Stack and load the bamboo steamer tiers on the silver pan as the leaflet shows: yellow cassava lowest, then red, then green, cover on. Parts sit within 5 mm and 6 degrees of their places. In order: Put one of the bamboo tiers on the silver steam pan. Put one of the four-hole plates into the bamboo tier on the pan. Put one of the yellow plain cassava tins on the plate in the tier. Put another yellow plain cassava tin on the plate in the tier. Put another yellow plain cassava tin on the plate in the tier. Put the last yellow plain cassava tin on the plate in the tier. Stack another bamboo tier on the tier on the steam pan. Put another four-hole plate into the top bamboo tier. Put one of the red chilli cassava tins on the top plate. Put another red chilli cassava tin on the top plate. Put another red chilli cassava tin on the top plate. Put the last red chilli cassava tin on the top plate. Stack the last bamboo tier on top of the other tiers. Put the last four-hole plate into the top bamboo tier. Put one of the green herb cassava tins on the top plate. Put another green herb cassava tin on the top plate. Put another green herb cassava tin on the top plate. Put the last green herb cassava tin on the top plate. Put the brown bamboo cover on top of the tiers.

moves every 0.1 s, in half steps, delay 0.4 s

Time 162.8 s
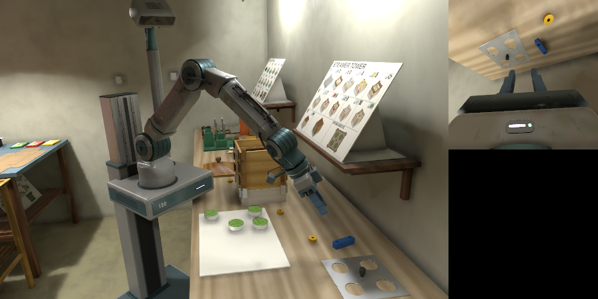C517 R568615447551585486526500596034e483518501

R535556476
R527538490
R513516498
hold
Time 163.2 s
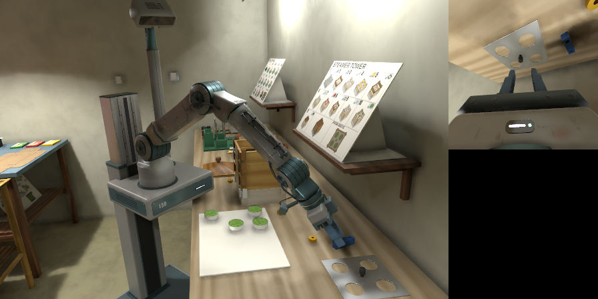C517 R575630432554582484529500596034e489536490

hold
hold
R502500501
hold
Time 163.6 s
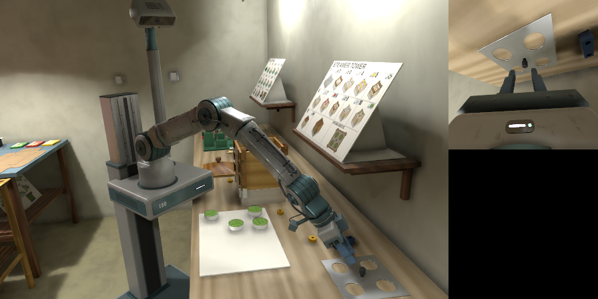C517 R580637430555582483529500596034e492542489

hold
hold
R509504499500502500516
R520510496
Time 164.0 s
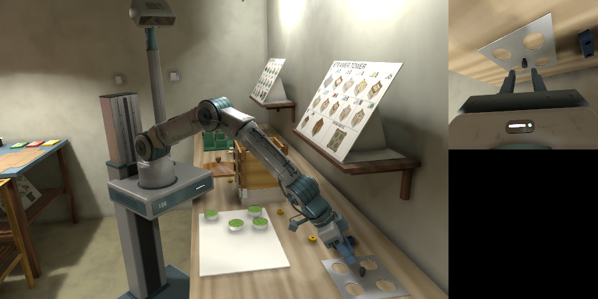C517 R580637430555582483529500596034e492542489

R535522495
R542534493500502500500
R534544494
R516546497501502498500
R503538499
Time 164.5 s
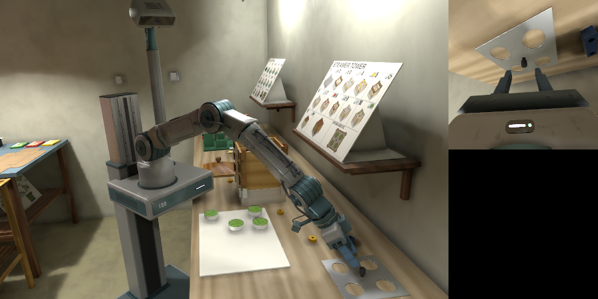C517 R584639429555582483530500595050e495547490

R500524500
R502512501
hold
hold
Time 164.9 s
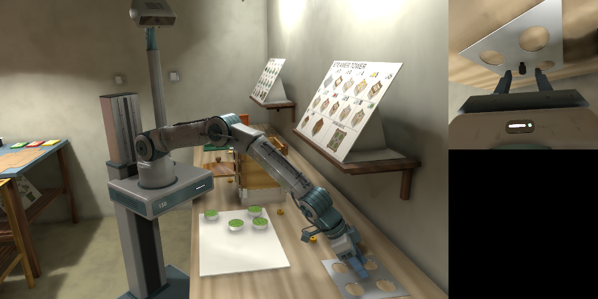C517 R588648428555582483531499595050e498557489

hold
R500500500500500500460
R500500500500500500460
R498500499500500500465
hold
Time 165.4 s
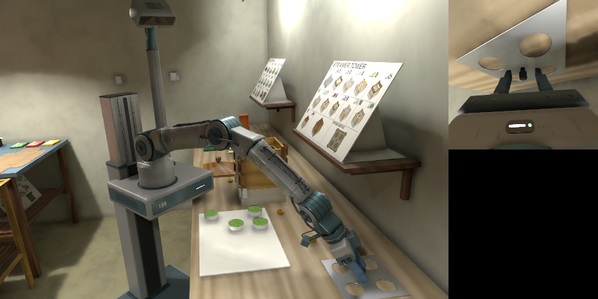C517 R588650429555582482531499595050e498558489

R500498500
R500486500
R499468502500498500500
R490438505500494500500
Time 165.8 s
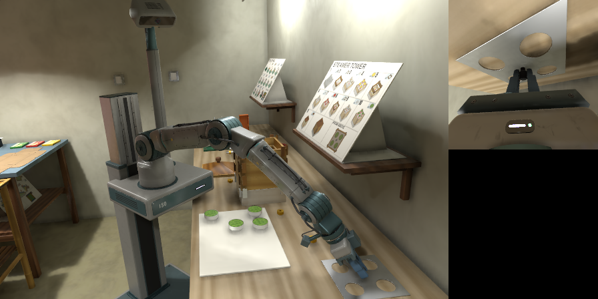C517 R588650428555582482531500595015e498558489

R479416512500486500500
R460406527500476500500
R444412540500468500500
R432420553500464500500e432402496
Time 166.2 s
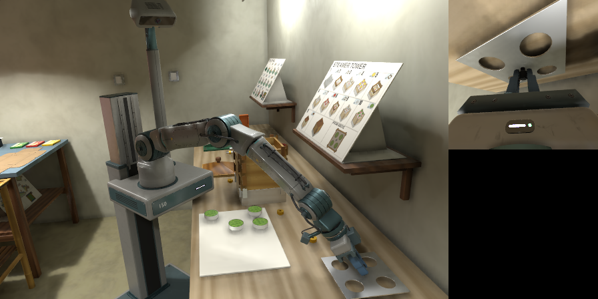C517 R588644429555582483529499596015e497553489

R427426560500462500500
R427432568500462500500
R427434573500464500500
R430438576502464501500
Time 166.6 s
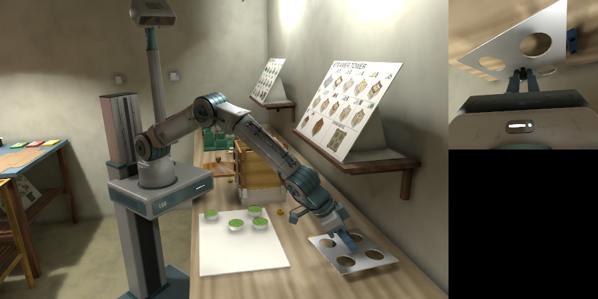C517 R578626436557582494510500599015e485534488

R432438578502464501500
R433440581502464501500
R435440586500464500500
R441440590500462500500
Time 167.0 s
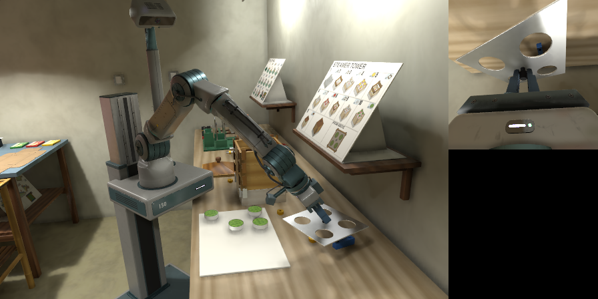C517 R563613451557582509485500599015e470517490

R444442591500462500500
R447444594502464501500e463452553
R453444598502464501500
R458446602502464501500
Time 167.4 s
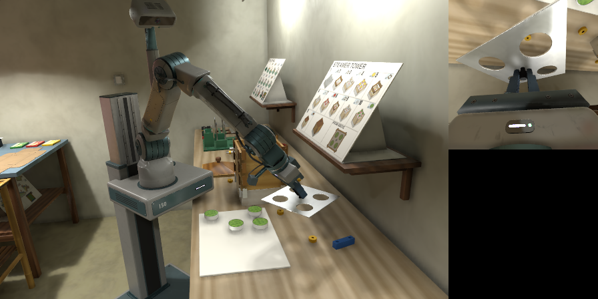C517 R550601468553582523461500592015e458505497

R463450606500464500500
R468454608500464500500
R473458611502466501500
R479464613502468501500
